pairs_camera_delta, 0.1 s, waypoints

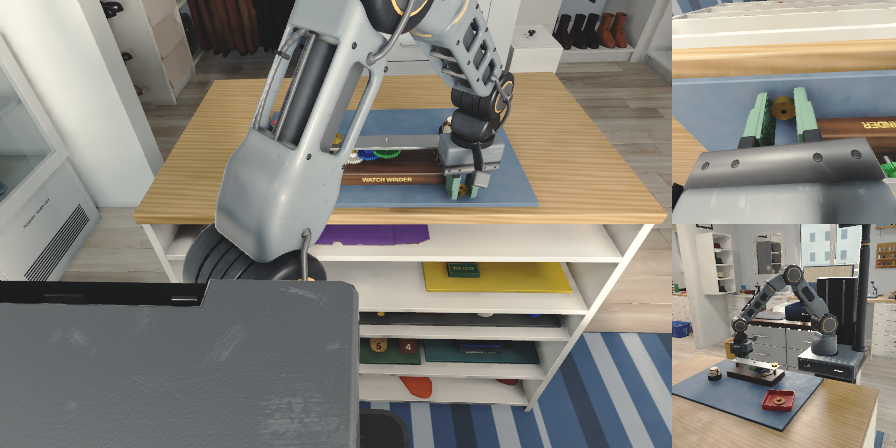R 231 -67 756, 4 73 68, -99 9 -4, 24. Base. Camera 503, -5 -73 -68

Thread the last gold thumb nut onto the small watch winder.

position x=-2 y=-23 z=-18 rotation rx=+0.0 ry=+0.3 rz=-0.1 grip=-11 | base forward=+0 left=+0 turn_left=+0.0
